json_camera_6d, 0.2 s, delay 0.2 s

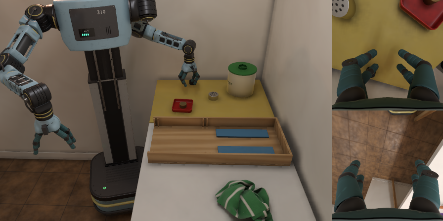R -413 129 1083, 4 82 57, 98 -14 13, 112, tips 19 -66 131, 19 66 131, -19 66 131, -19 -66 131. L 135 -168 1731, 3 82 57, -94 22 -27, 43, tips 19 30 131, 19 -30 131, -19 -29 131, -19 30 131. Base. Camera 928, -4 -82 -57
{"right": {"position": [-0.413, 0.129, 1.083], "rotation": [-0.188, -0.557, 0.809, 0.981, -0.139, 0.132], "gripper": 0.112, "thumb": [0.019, -0.066, 0.131], "index": [0.019, 0.066, 0.131], "middle": [-0.019, 0.066, 0.131], "ring": [-0.019, -0.066, 0.131]}, "left": {"position": [0.135, -0.168, 1.731], "rotation": [0.345, 0.523, -0.779, -0.938, 0.222, -0.267], "gripper": 0.043, "thumb": [0.019, 0.030, 0.131], "index": [0.019, -0.030, 0.131], "middle": [-0.019, -0.029, 0.131], "ring": [-0.019, 0.030, 0.131]}, "base": [0.000, 0.000, 0.000]}

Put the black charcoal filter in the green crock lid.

{"right": {"position": [-0.413, 0.130, 1.083], "rotation": [-0.188, -0.556, 0.810, 0.981, -0.139, 0.132], "gripper": 0.112, "thumb": [0.019, -0.066, 0.131], "index": [0.019, 0.066, 0.131], "middle": [-0.019, 0.066, 0.131], "ring": [-0.019, -0.066, 0.131]}, "left": {"position": [0.156, -0.210, 1.802], "rotation": [0.419, 0.504, -0.755, -0.907, 0.263, -0.328], "gripper": 0.044, "thumb": [0.019, 0.030, 0.131], "index": [0.019, -0.030, 0.132], "middle": [-0.019, -0.030, 0.131], "ring": [-0.019, 0.030, 0.132]}, "base": [0.000, 0.000, 0.000]}
